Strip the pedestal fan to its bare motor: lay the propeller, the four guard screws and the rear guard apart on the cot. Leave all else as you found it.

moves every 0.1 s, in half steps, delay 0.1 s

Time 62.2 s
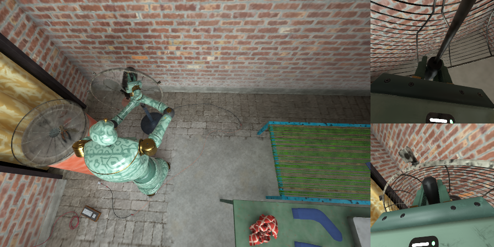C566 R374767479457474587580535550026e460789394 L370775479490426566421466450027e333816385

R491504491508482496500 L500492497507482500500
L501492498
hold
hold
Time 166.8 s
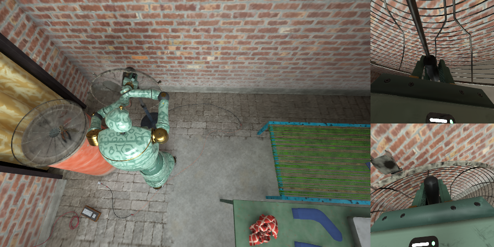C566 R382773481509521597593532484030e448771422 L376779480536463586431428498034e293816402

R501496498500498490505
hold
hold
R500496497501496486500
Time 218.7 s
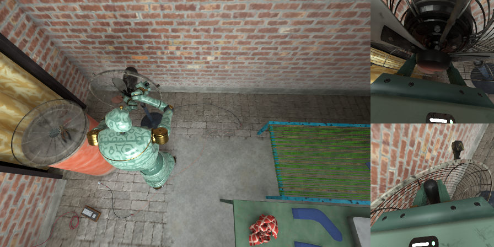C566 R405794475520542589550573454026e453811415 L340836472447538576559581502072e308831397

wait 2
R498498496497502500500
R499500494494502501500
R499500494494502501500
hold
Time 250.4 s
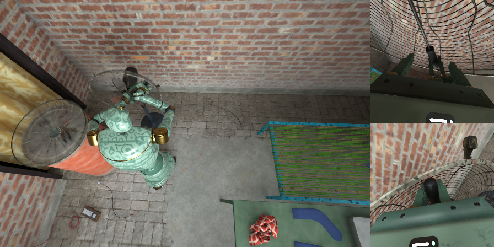C566 R403794478511539592555575462026e456812414 L382799464562496578479403512088e285822392

L525498530
L525500530
L524498528
L521498525
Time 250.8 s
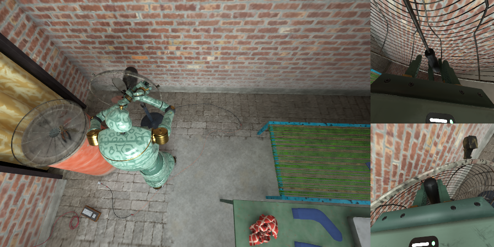C566 R403794478511539592555575462026e456812414 L388799472562496578479403512052e292821398

L518498523
L514498518
L507500510
hold
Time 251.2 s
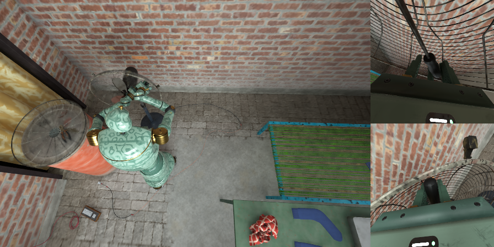C566 R403794478511539592555575462026e456812414 L391799476562496578478403512052e296820400

L498498499
hold
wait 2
L498500499500500500497
hold
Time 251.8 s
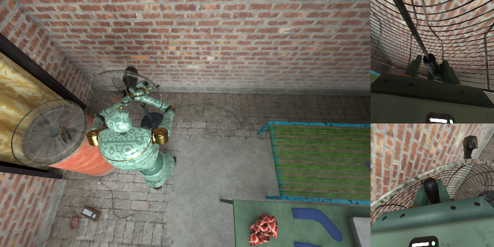C566 R403794478511539592555575462026e456812414 L392799476562496578478403512052e296820401

L498500499500500500497
hold
L500498500501500498497
hold
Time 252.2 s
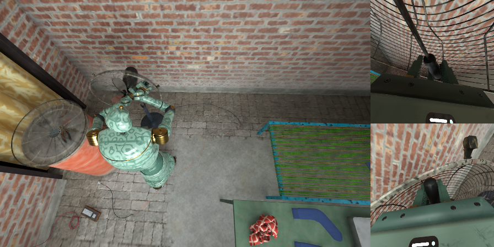C566 R403794478511539592555575462026e456812414 L392799476562496578478403512043e296821401

L498500499500500500497
L498500499
L498498499500500500497
hold
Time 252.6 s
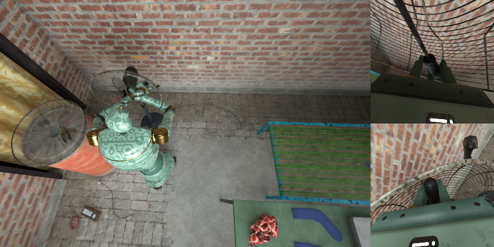C566 R403794478511539592555575462026e456812414 L392799476562496578478403512040e296821401

L500500500500500500497
hold
L501500498499500502497
L498500499499502502497
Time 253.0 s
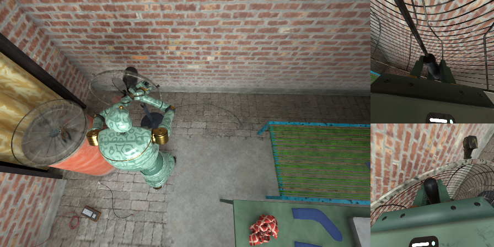C566 R403794478511539592555575462026e456812414 L392799476562495579477403512038e296821400

R497498498501498498500 L498500499502502501497
L498500499502500501497
L500500500500500503497
hold
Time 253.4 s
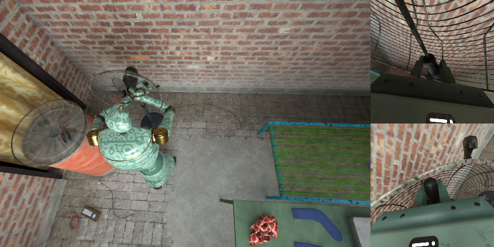C566 R403794478511538592555575462026e456812414 L392799476562495579477403512038e296821400

L498500499500500503497
hold
hold
hold
L498500499500500503490
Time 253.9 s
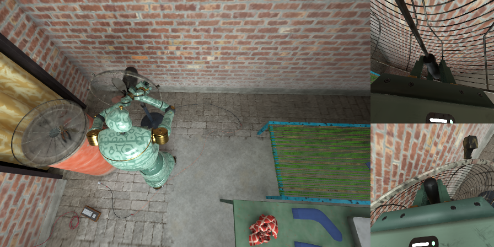C566 R403794478511538592555575462026e456812414 L392799476561495579477403512038e297821400

R498498499500498497500 L498502499502500504490
R498498499501498496500 L496502499502500504490
R498498499499498494500 L496502499504500505500
hold
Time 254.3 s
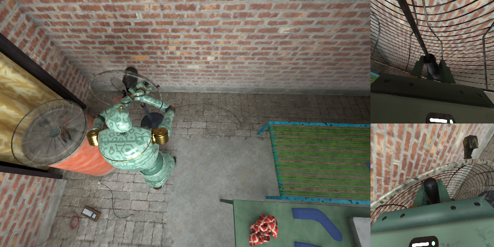C566 R403794478510538592555575463026e457812414 L391799476561494579476404511037e297822400

R500498500499498494500
hold
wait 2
R500498500498496486505
R498498499498492476500
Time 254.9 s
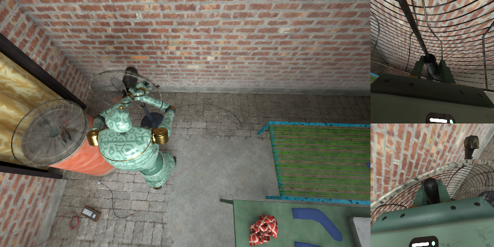C566 R403794478510538592557574463027e457812414 L391799476560493579476404510037e297823399

R498500499497488470500
R498500499496490475505
R498500499497492480500
R498500499497494488505
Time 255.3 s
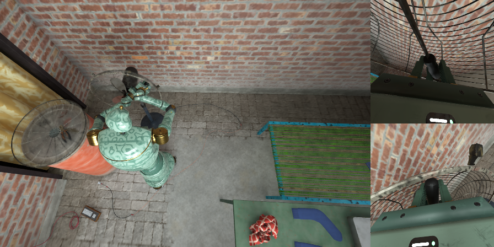C566 R403794478510538592568565466030e458810414 L391799476560493579476404510037e297823399

R498500499497496490500
hold
hold
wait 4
R497500498499494484500
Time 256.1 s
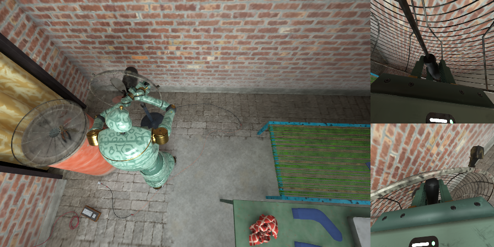C566 R403794478510538592570563466031e458809415 L391799476560493579476403510037e297823399

R497500498498490476500
R497500498497490473505 L496504499
R497500498496490472500
R498500499495492479505
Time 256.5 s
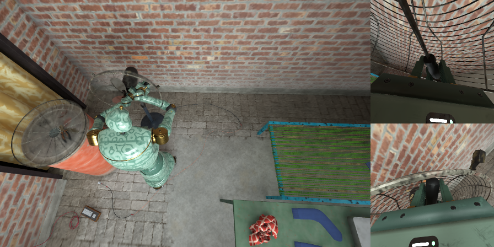C566 R402794478510538592577556468034e459808415 L391799476561493579476404510037e297823399

R498500499496494485500
R498500499498494489505
hold
R498498499
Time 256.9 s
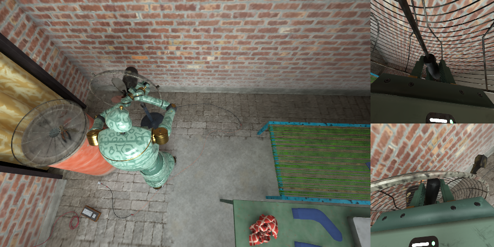C566 R402794478510538592581550470036e460807416 L391799476560493579476404510037e297823399

hold
hold
R498498499498494486500 L497502500504502508500
R498498499496490478500
R498500499496488472505 L498504499503502510500
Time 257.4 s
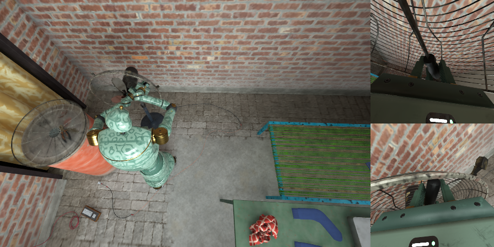C566 R402794478510538592584546472038e461806416 L391799476560492579475404510037e297823399

R497500498496488472500e506482505
R497502498496492478505 L498504499505502511500
hold
R497500498497496488505
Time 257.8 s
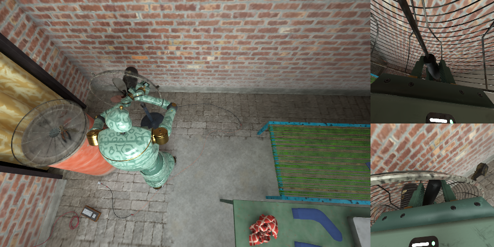C566 R402794478510538592589539475041e461804416 L391799476560492579475404509037e297824399

hold
hold
R498498496498496489490 L498502499
R498498496500496490500 L497502498506500512500
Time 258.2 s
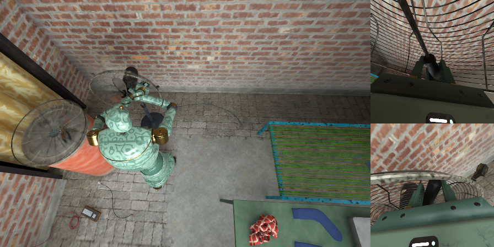C566 R402794477510538592589537475042e461804416 L391799476560492579475404509037e297824399

R496498495511488488500 L497502498518494513500
R494496495524480488500 L497500498531486512500
R495494496528474486500 L497498498536480511500
R495494496527474483500e554478490 L498498499536478511500e541546471
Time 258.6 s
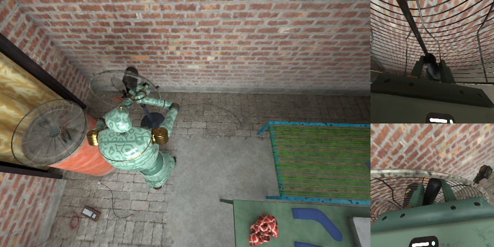C566 R402794477502523597591540489042e469803415 L390799476552480583476403492037e304833393

R492494497529472481500e553476489 L497496500535478510500
R491496496530470482500e555474486 L496496499537478510500
R488496496530470482500e548476485 L494494498539476511500
R488496496532470484500e543476485 L491494499539476511500
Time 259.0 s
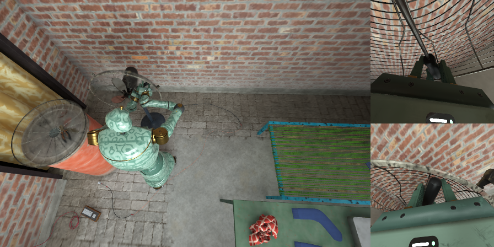C566 R401792477488502599592539511042e479801412 L390798476539462584480408468038e316842386

R489498495533472482500e541476485 L491496499537474510500
R488498493533472482500e536482484 L491496499536474509500
R489500492533474482500e528488486 L492498497536474509500
R490500490535476483500e521490488 L492498497534474508500
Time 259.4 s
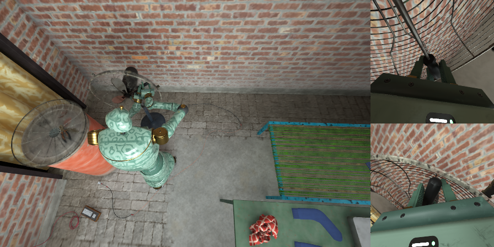C566 R400791476471479594588532534042e486800408 L389798475526442577486419444038e323844384

R490500490533476485500e517490490 L492496497534474508500
R490502490533478485500e512492494 L492496497532474506500
R493502490533480485500e505494496 L495496496531474505500
R494502491533482485500e501496498 L495494496528476506500
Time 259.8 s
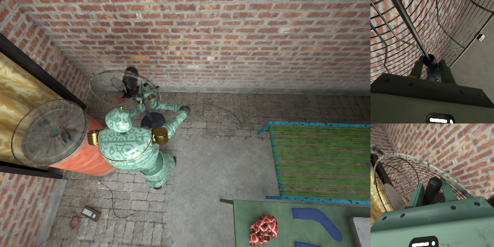C566 R399790474456459580581520555042e490800406 L388798473514424564496435424038e328841388

R495504494522490486500e496498502 L498494499516482505500
Re494498505
Re493498507
Re491498506
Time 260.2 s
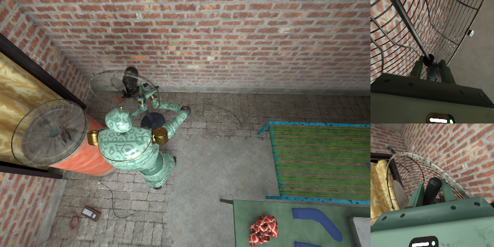C566 R398789473451453574578514561042e491799405 L388797473511419558500442418038e331840390

Re491498506
Re491498506
Re491498506
Re491498506
R500506500503504492500e489502505 L499494504496496505500
R498506499498500499500e490504503 L499496502496504499500
R500504497491494509500e492508501 L499496502494512491500
R499504494488490516500e490514500 L498496499495518486500
R500500493487490518490e493512500 L500496497495520486490
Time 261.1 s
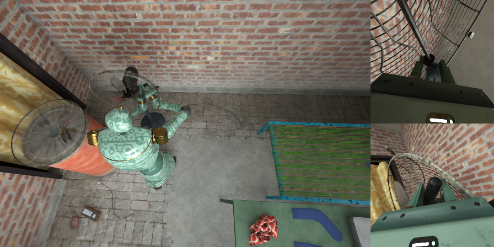C566 R398790473451454574576519562040e491800405 L388798473511419558493441419036e331840390

R500498493487490518490e493510500 L498496496497520488490
R503498492489490519490e491512499 L500498497495520486490
R503498492489490519490e491512499 L501500496495520486490
R502498494489490519490e494512498 L499502494495522486490
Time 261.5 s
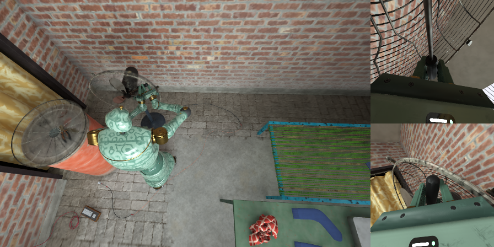C566 R398790472452453574566536566033e490803404 L388797472512419557473442423030e330840390

R500496493488488521490e490512500 L498502496497522488490
R499498494489488519490e490510500 L498500496497520488490
R501498496495496516471e492508501 L500500497499512492490
L501500498500504497490
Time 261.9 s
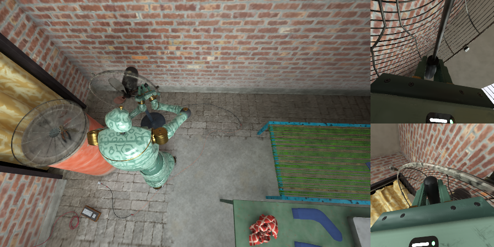C566 R398789471453452574552553567027e490805403 L388798471513419557453444431026e328840390

hold
R500498500
hold
hold
